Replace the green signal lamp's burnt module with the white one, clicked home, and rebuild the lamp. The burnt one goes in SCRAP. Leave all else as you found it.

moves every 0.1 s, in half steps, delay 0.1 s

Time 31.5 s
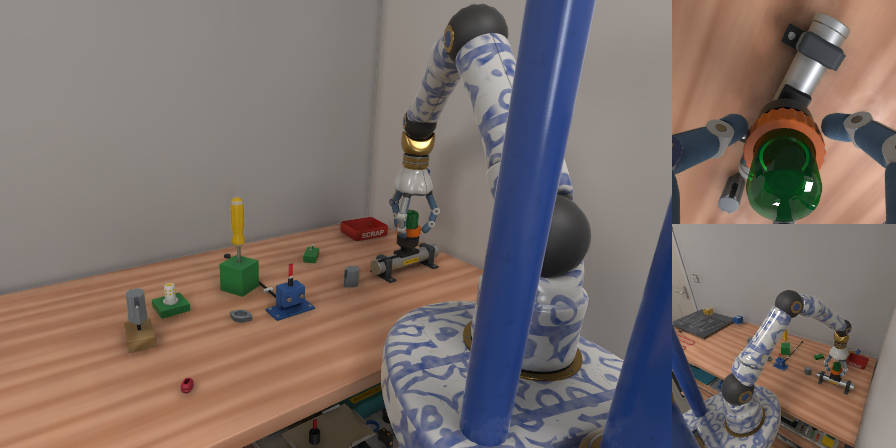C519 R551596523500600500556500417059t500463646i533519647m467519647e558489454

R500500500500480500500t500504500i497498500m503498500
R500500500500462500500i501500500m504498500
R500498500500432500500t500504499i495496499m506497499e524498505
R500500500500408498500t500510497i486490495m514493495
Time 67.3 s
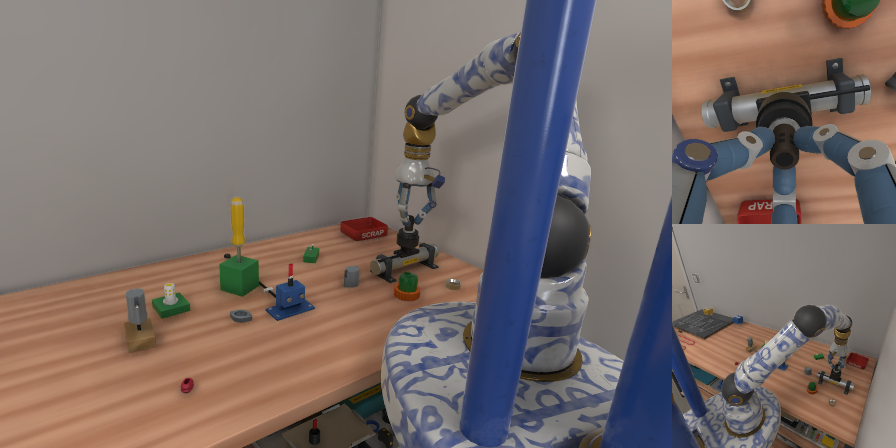C519 R551590523500600501400500505019t500483647i515509647m485509647e588493458

Rt500522488i473484482m523487484
Rt500524486i471483479m527485481
R500492500
R500486500
R500480500t500524486i470483477m527484480
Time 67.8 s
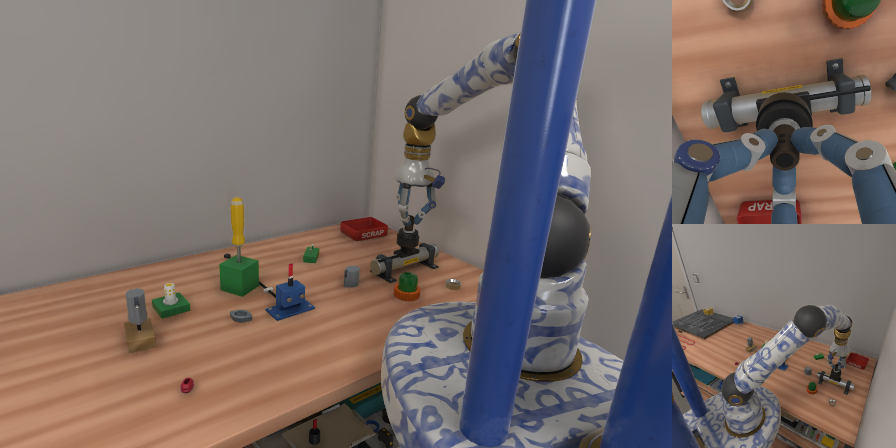C519 R551590523500600500400500505014t500486646i513507647m486508646e588493458

R500474500t500527483i467481473m530482476
R500470500t500529480i464479468m533481471
R500478500t500528482i465479470m533481473
R498474504t500523487i471482478m527485481
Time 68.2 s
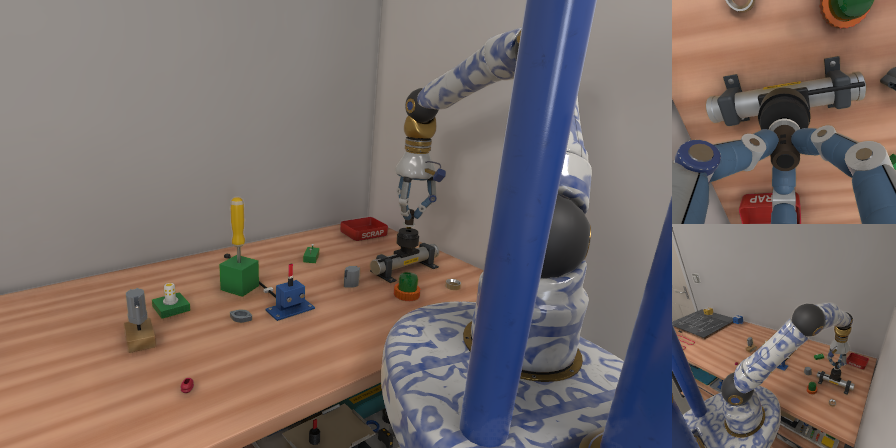C519 R551586523500600501400500505014t500487646i513508646m486508646e587491457

R495470512502500502500t500522487i472483479m526485481
R486482533508500504500e501510510
R477500557514498503500
R468520576520498505500t500524486i470482477m528485480
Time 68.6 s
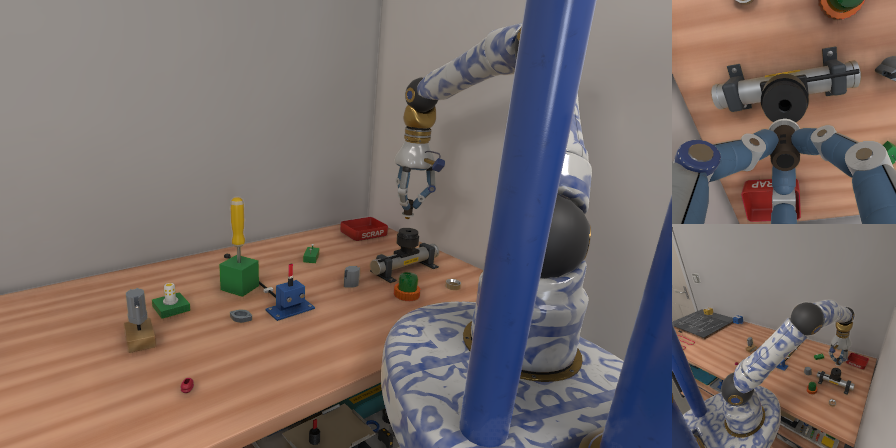C519 R549581526499600503400499505014t500486646i513508647m486508646e587491457

R464530586522498505500t500526484i467480473m531483476
R463536592524500507500t500529481i465479469m534481472
R463542594524500507500t500530479i463478466m535481469
R463544594526498507500
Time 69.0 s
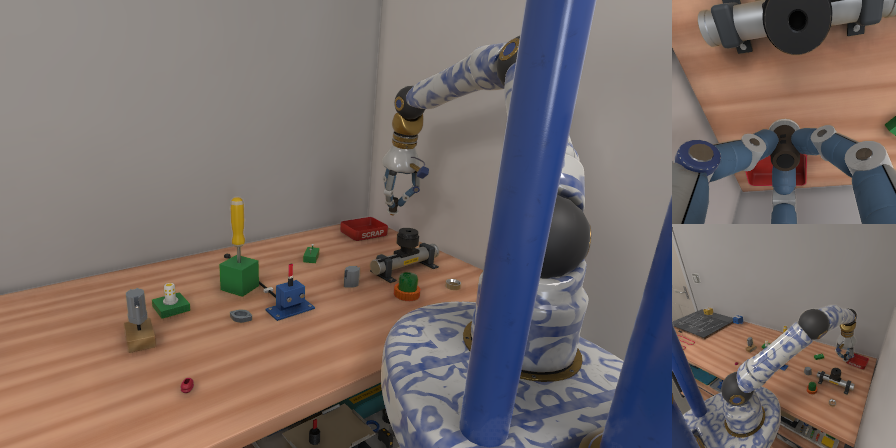C519 R542587544495598518400494503014t500487646i513508646m486508645e583500465

R461544594526498505500t500530480m535481470
R463544594526498505500
R463544592526498507500
R466540584524500507500
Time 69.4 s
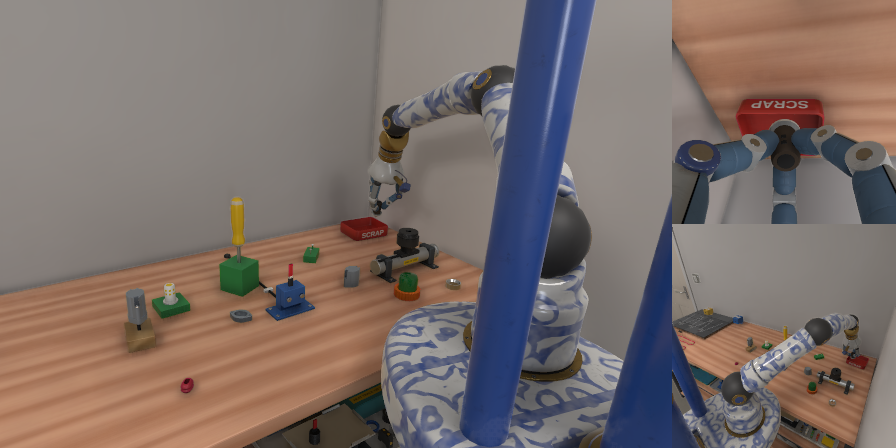C519 R534596565491594534400490501013t500487646i513508646m486508645e575514474

R472534572520500505500
R477526555516500503500
R484518539514500501500
R493508520
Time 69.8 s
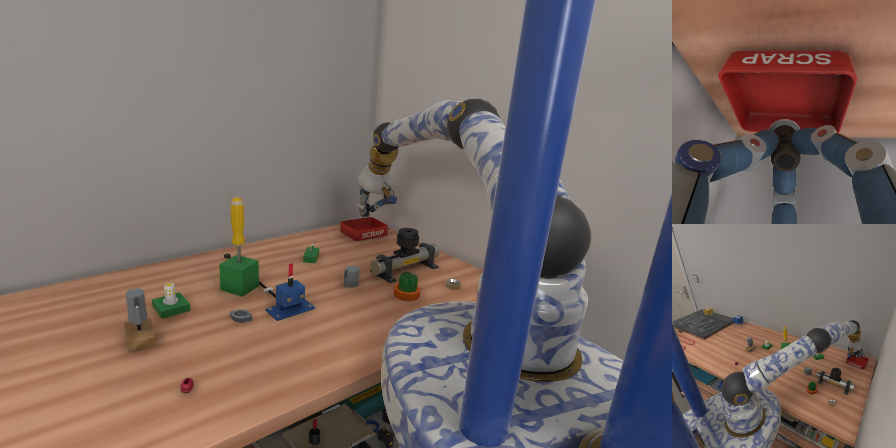C519 R528603580488588545401487499013t500487646i513508646m486508645e568528479

Rt500527483i465479470m533482473
Rt500522487i471482477m527485480
Rt500521488i472482479m526486482
hold
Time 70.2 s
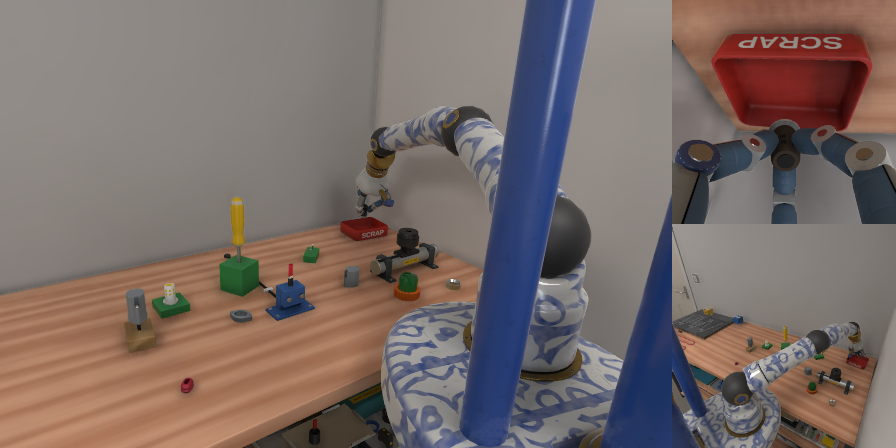C519 R527604583488586549401487498014t500487646i513508647m486508645e566530480

R502504498m527486481
R502508498498500500500
R502508498496500498500
R500508496496500498500
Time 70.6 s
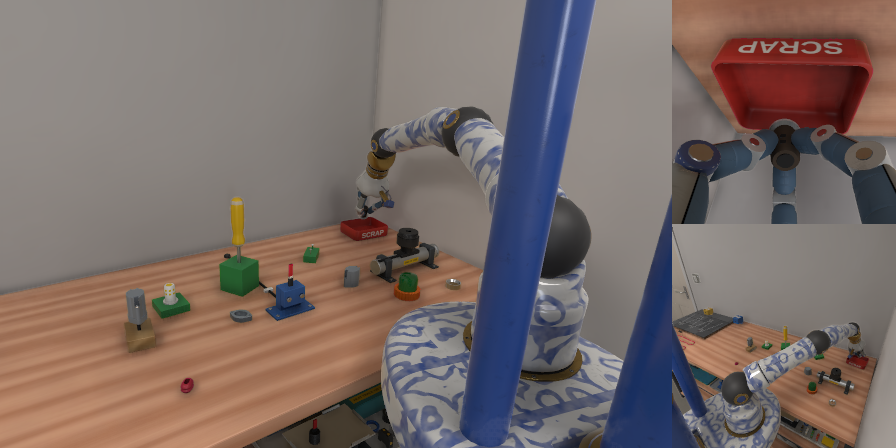C519 R527605583488587548401487498014t500486646i513507647m486508645e567531480

R500508496496500500500
R502508496496500500500
R504508496496500498500
R502510496496500498500
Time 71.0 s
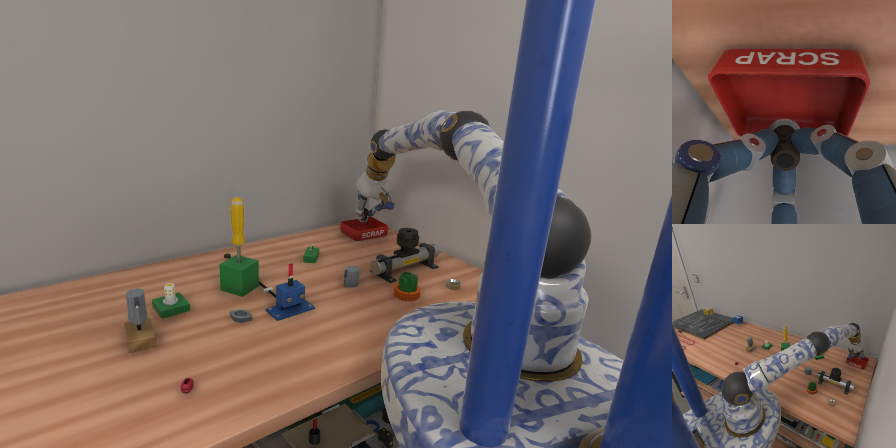C519 R527607582488588545401487499014t500486646i513507647m486508645e566533480

R502510496
R502508496496500500500
R502508498
R500510498
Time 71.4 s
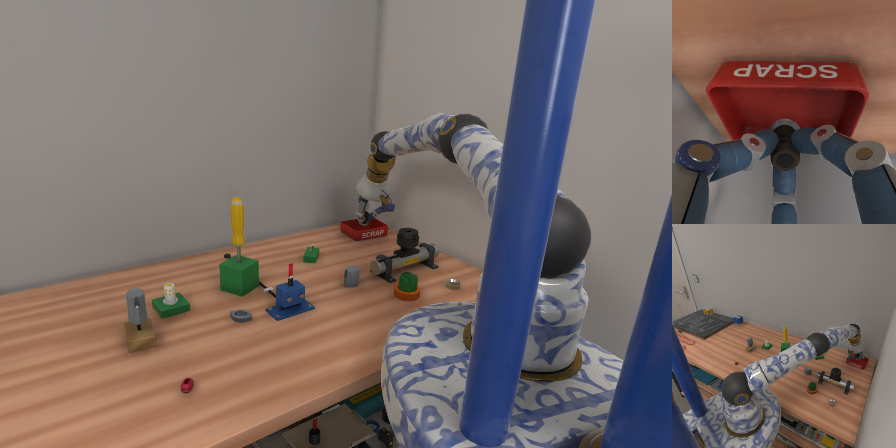C519 R528609581489590543401488499014t500486646i513507647m486508645e565534480

R498510500
R500508500
R500510500
R500510500
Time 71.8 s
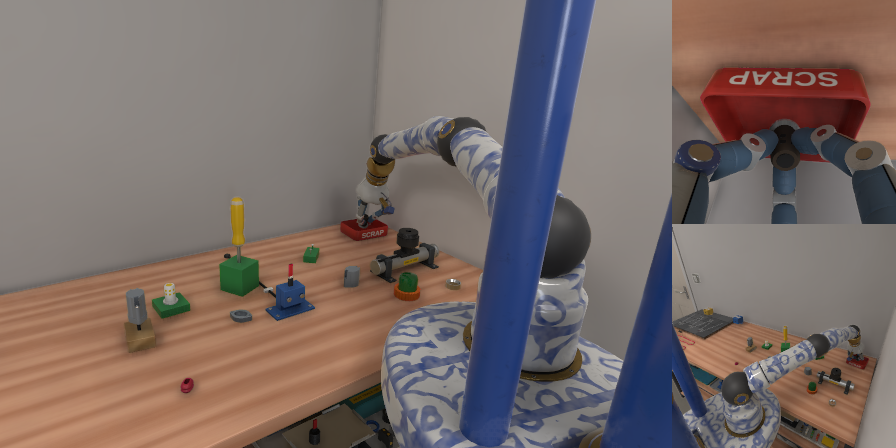C519 R528612581489590543401488499014t500486646i513507647m486508645e565536481

R500510500
R500510500
R500510500
R500510500
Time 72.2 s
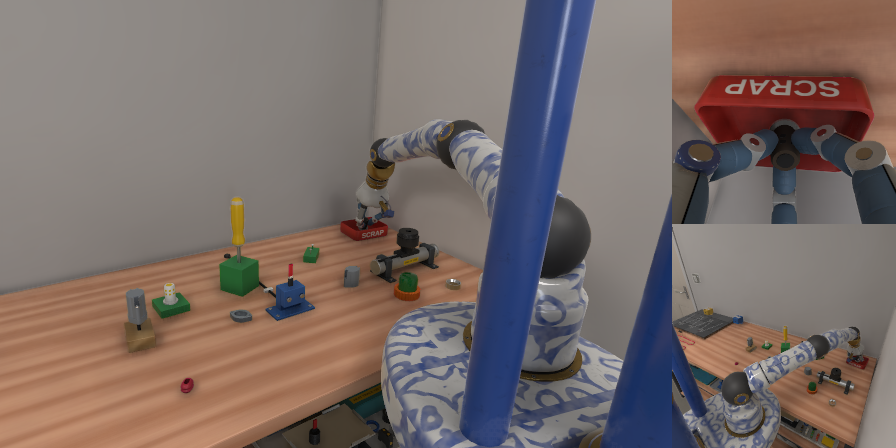C519 R528614581489590543401488499014t500486646i513507647m486508645e565537481

R500510500
R500498500t500525485i468481474m530485477
R500498500
hold
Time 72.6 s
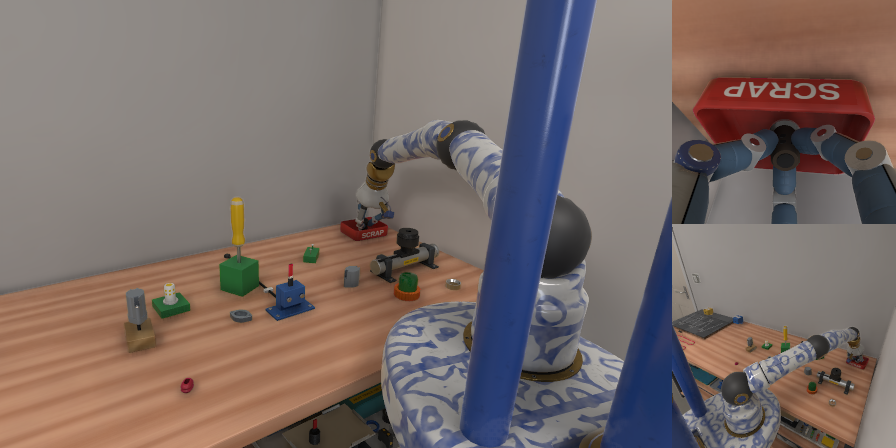C519 R528614581489590543401488499014t500486646i513507647m486508645e565537481

hold
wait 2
R500500500500498498500t500513494i482489490m516491491
R500500500500496498500t500501500i499500500m501500500
Rt500499500i501500500m499500500
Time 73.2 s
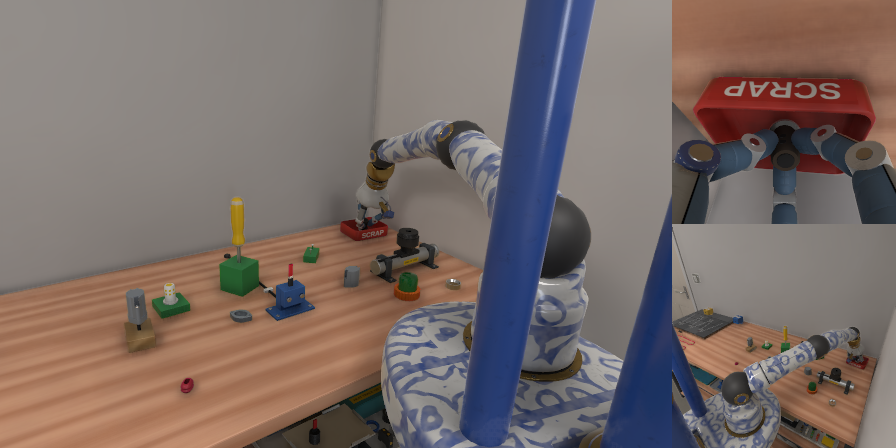C519 R528614581489590543401488499014t500486646i513507647m486508645e565537481

Rt500499499i501500499m499501499
Rt500498499i501500499m499501499
Rt500498500i502501500m499501500
Rt500492500i506504500m494503501
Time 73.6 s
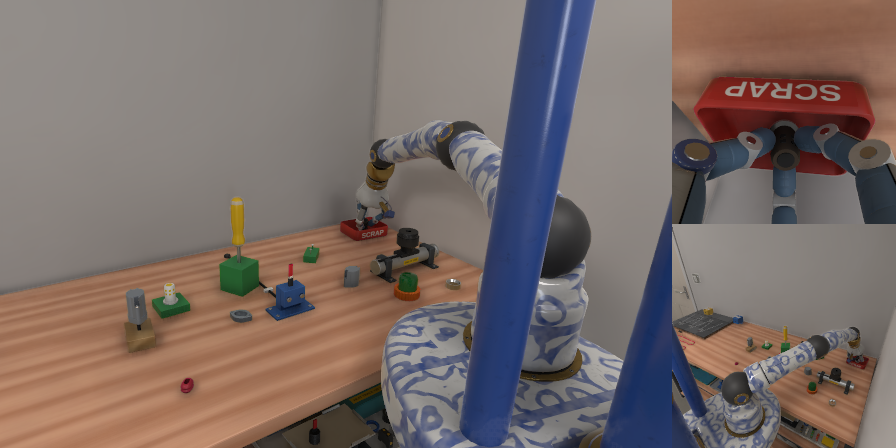C519 R528614581489590543401489497019t500484646i516509647m484510645e565537481

R500496500t500494500i505503500m494503501
R500484500m496502501
R500472498t500499500m500500501
R500458498
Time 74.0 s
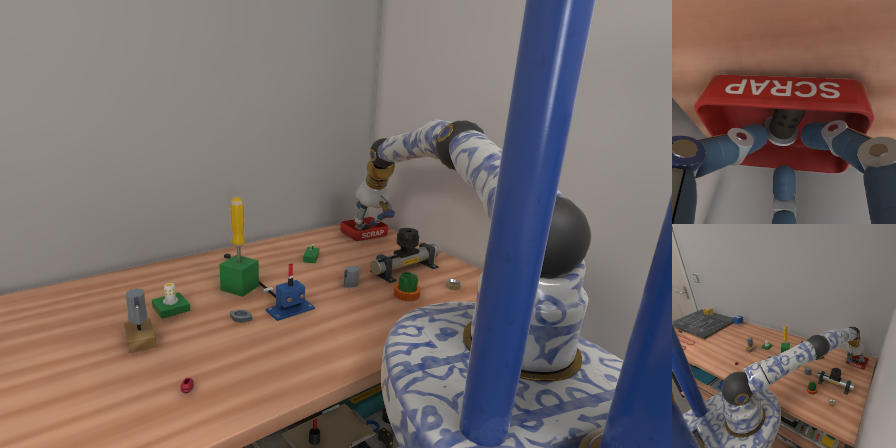C519 R527613581489590543401489497031t500477646i520512647m479512646e565537481

R496446498
R484430493502498500500
R465422486504494502500
R443426477504492504500
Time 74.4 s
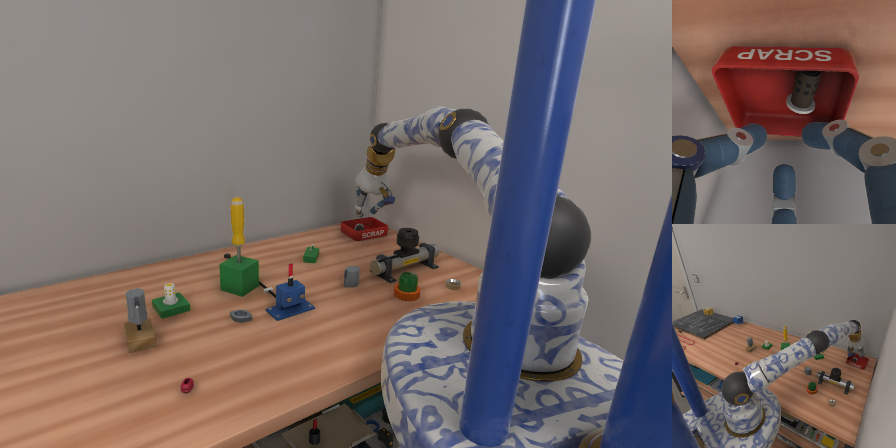C519 R526602580488589543401489497031t500477646i521512647m480512647e565530479

R424438470504490504500
R410450463506490504500
R408460461506488506500
R406466457506488506500
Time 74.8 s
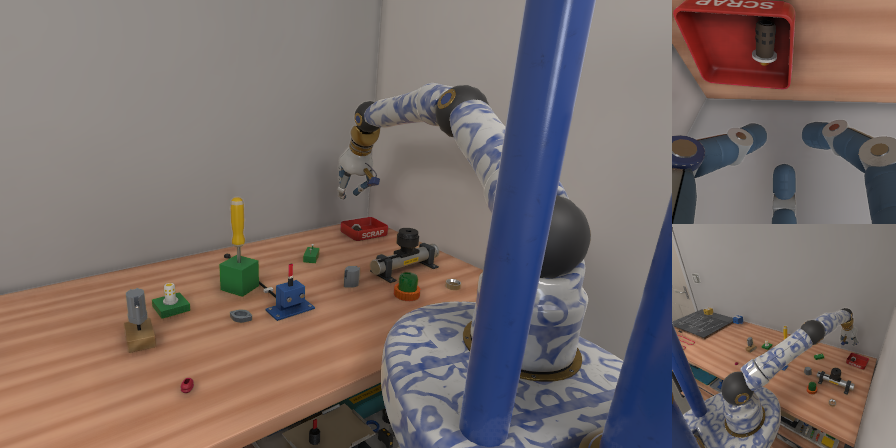C519 R511588574483587546401487490031t500477646i521512647m480512647e561520476

R407468455506488506500
R409466449506488506500
R411464447506488506500e481472481
R413466443504488506500e481474479
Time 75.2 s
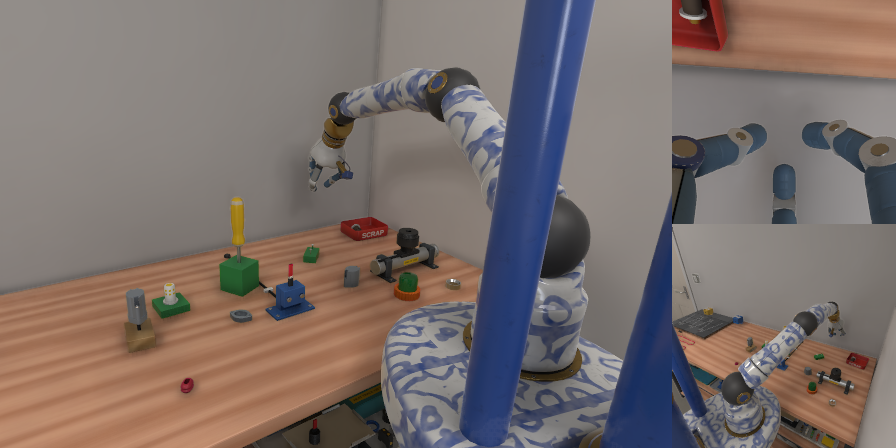C519 R491581565476584548403484481031t500477646i521512647m480512647e555512471

R417466438502488506500
R418466432502486506500
R422468430502486506500
R426472428500488504500
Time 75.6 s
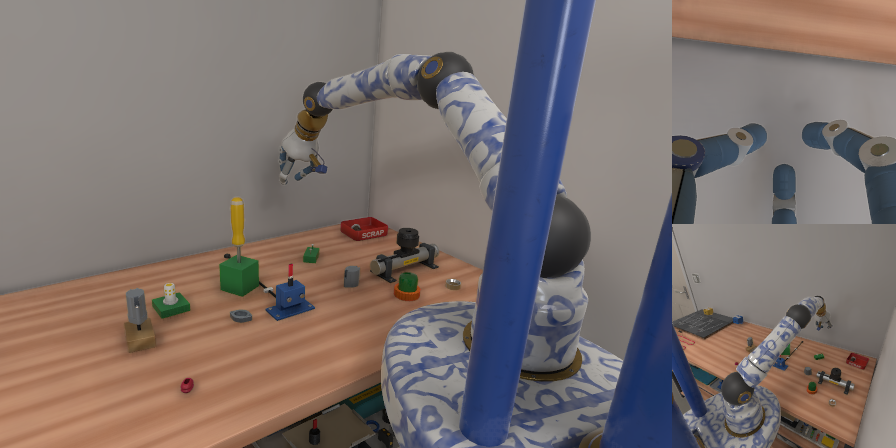C519 R472574552468582548406481471031t500477646i521512647m480512647e550506466

R428476424500488502500
R430480420498488502500
R432484417496488500500
R435490415494486498500
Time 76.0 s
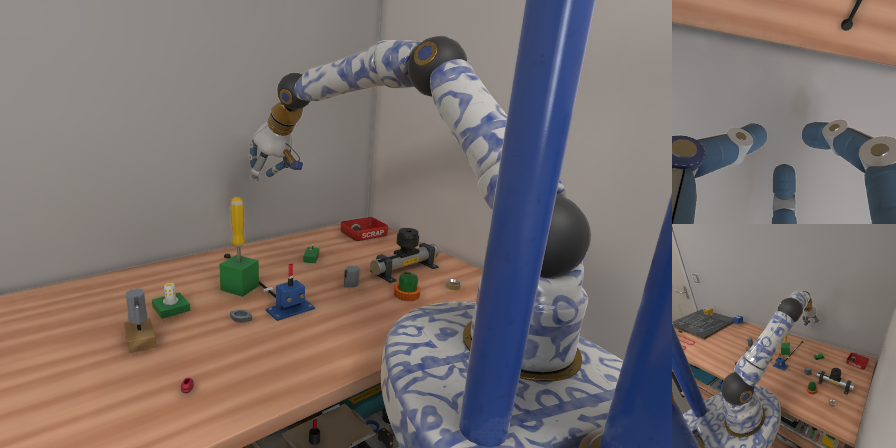C519 R457568536462581546409479463031t500477646i521512647m480512647e545501460

R437494411492486496500
R441496409490486495500
R445498407487488491500
R451500402487488485500
